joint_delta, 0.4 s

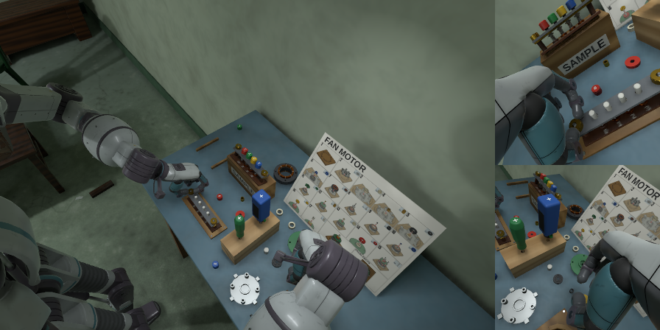R joints 22 43 0 109 69 -98 -12, 534 -360 200, -30 7 -95, 77 61 -20, 8, tips 24 38 133, 26 78 136, 9 54 92. L joints 38 45 -71 130 5 -87 79, 446 90 50, 1 1 -100, -100 -6 -1, 2, tips 18 -41 133, 36 -71 135, 9 -56 87. Torso joints 564. Base. Camera 287 -554 999, 32 53 -79, 84 -55 -2

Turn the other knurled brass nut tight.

R501500500500500500500500t500499500i500500500m500500499 L500501500498500502499501t491501500i505498499m500500500 B500500500
